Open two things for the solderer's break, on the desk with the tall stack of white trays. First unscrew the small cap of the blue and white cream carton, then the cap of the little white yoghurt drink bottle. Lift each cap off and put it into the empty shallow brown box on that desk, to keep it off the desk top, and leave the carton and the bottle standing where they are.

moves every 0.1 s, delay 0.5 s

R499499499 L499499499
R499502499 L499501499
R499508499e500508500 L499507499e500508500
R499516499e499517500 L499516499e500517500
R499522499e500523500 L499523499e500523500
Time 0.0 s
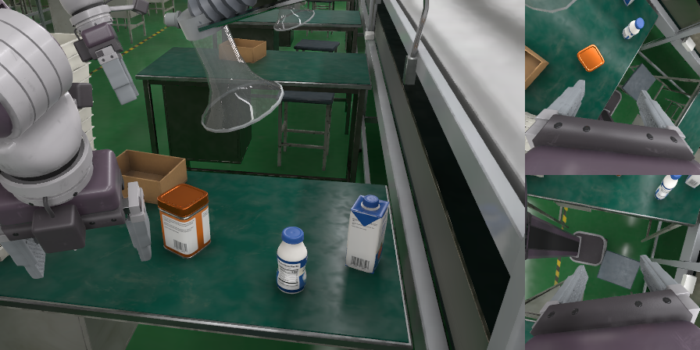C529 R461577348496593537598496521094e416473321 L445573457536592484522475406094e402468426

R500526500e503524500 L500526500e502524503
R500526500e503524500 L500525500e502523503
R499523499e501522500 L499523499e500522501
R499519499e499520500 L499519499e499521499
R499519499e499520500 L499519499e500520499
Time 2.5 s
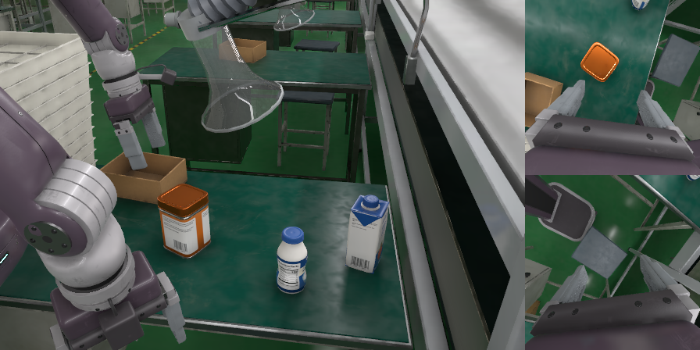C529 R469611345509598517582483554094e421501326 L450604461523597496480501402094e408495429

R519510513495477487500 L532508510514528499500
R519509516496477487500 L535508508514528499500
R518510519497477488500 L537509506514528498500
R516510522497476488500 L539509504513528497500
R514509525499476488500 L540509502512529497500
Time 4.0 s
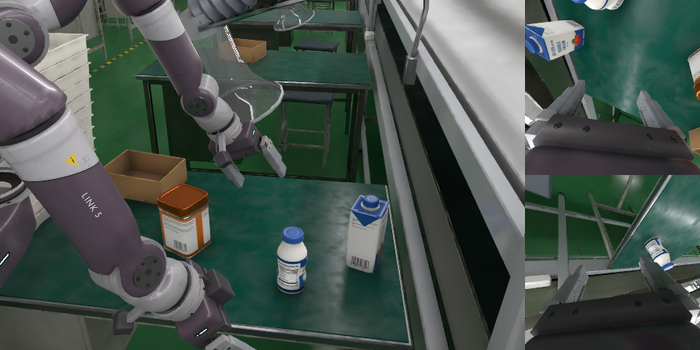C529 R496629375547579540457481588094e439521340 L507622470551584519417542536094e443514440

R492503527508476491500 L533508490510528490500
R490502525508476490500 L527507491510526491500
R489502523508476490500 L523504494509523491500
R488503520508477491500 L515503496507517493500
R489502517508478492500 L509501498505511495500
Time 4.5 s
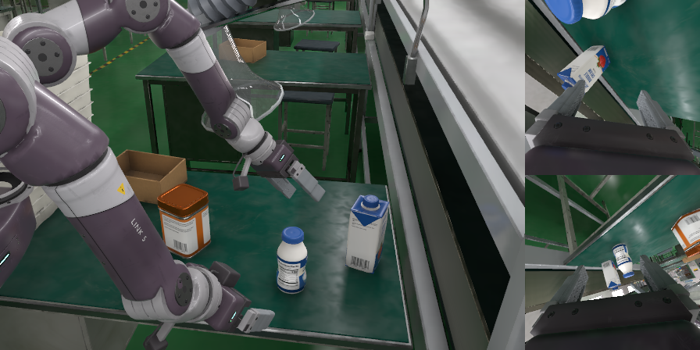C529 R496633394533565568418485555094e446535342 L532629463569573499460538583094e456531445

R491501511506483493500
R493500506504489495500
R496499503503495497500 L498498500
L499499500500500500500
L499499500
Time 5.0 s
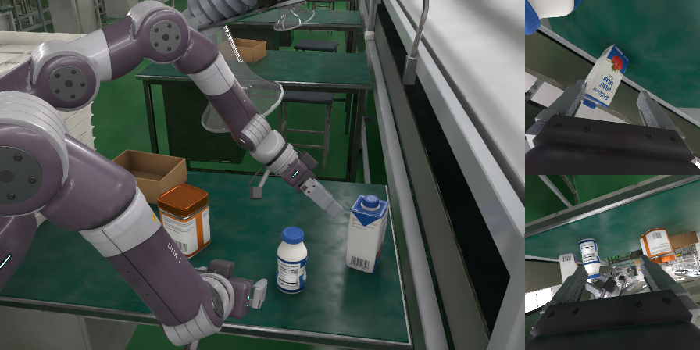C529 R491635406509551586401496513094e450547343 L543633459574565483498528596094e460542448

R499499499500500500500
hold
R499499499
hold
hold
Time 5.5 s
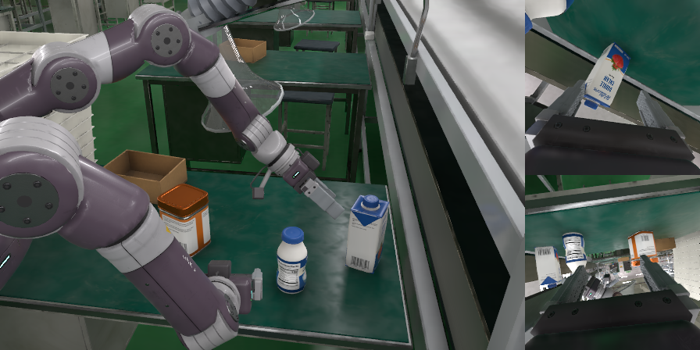C529 R489635408503547588400500503094e451551343 L543633460574565482499527596094e460542449

hold
hold
R498498498 L498497498
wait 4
L500500497501502499500
L502501494503505498500
L507502492505509497500
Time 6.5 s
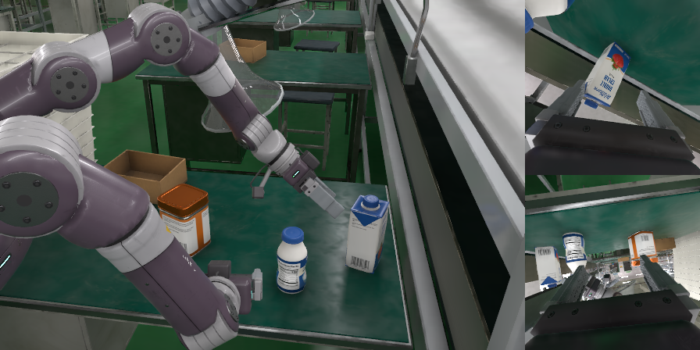C529 R489635408503547588400500503094e451551343 L543632459574565482499527596094e460542448

L512503491506511496500
L516504491507513495500
L518504492508514494500
L518504492507514493500
L518504491507513493500
L516504490506512493500
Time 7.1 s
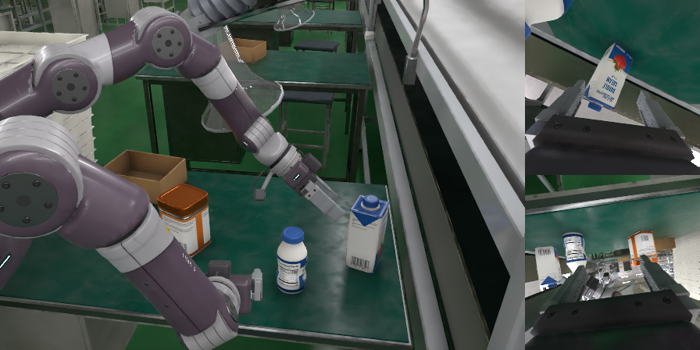C529 R489635408503547588400500503094e451551343 L545633458574564479507523597094e461544448

L514503491505511494496
L510502493503509495500
L506501496502506496500
L502499498501503498496
hold
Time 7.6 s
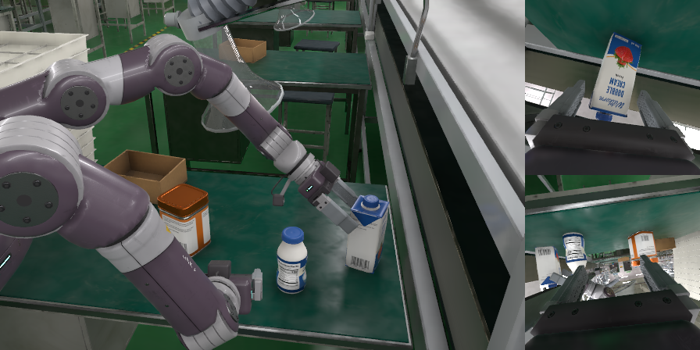C529 R489635408503547588400500503094e451551343 L555636453574560469532508594094e465556448

L498498499500500499496
hold
L499499499500499500496
hold
L498498499500500500496
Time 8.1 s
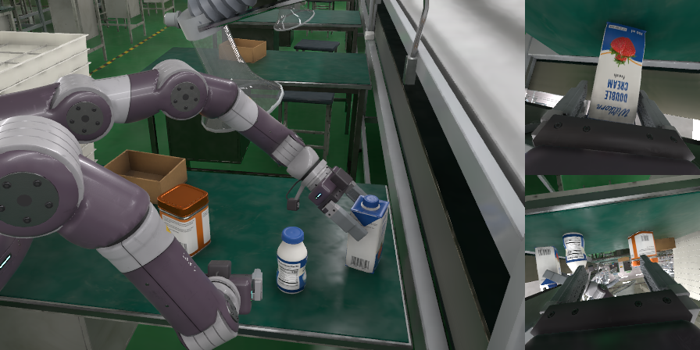C529 R489635408503547588400500503094e451551343 L560638451573556462546500589086e466565448

L498498499
L498499499500500500496
hold
L498499498500500500496
hold
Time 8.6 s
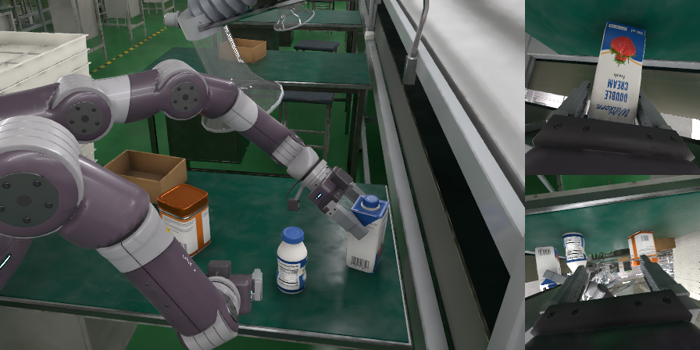C529 R489635408503547588400500503094e451551343 L560638451574556462545500589078e466565448

L499498499501500500496
hold
L499498499500500500496
hold
L498498499500500499505
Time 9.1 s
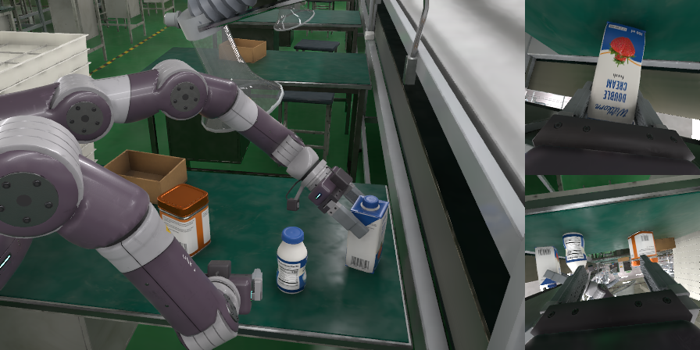C529 R489635408503547588400500503094e451551343 L560638451574556462546500589068e466565448

hold
L498498499500500500500
hold
hold
L497492500
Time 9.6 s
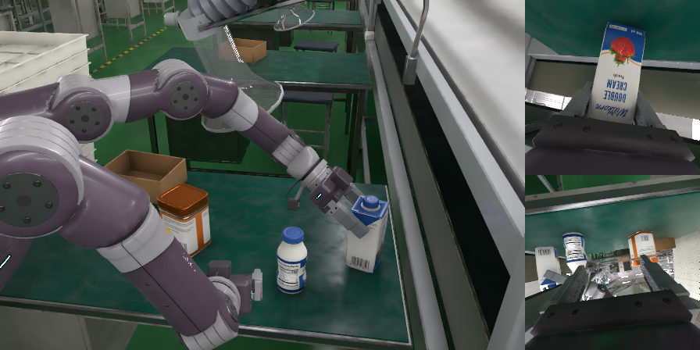C529 R489635408503547588400500503094e451551343 L560638450574556462546500589067e466565448

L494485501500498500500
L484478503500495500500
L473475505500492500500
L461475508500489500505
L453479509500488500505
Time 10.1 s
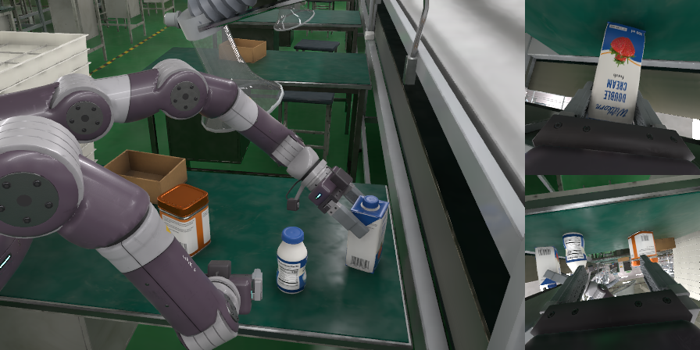C529 R489635408503547588400500503094e451551343 L560638450574556462546500589067e466565448

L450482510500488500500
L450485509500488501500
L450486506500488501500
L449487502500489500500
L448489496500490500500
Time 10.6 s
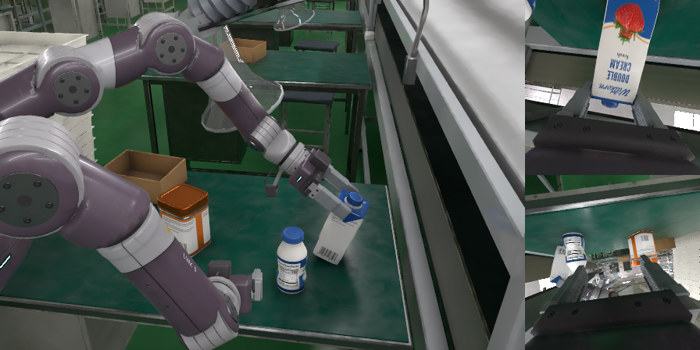C529 R489635408503547588400500503094e451551343 L545626455579555475530500595069e460540448

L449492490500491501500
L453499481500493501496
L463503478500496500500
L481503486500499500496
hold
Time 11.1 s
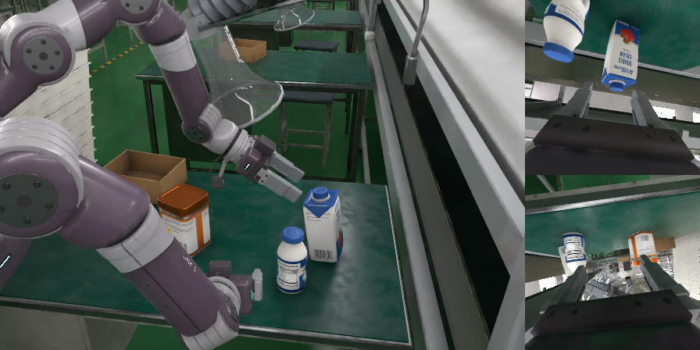C529 R489635408503547588400500503094e452551343 L521619458583555491511500599069e450526448

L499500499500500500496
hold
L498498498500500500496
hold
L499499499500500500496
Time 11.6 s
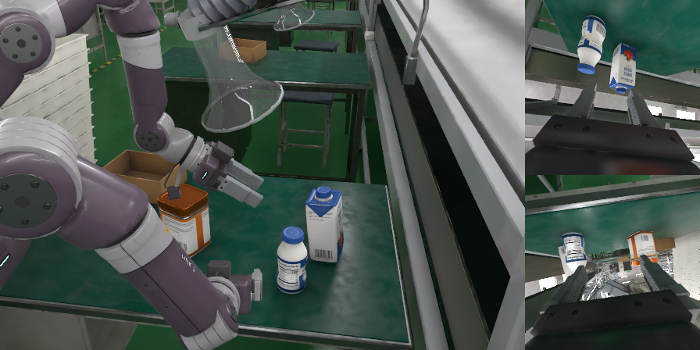C529 R489635408503547588400500503094e452551343 L504619451583556498502500600056e444520445

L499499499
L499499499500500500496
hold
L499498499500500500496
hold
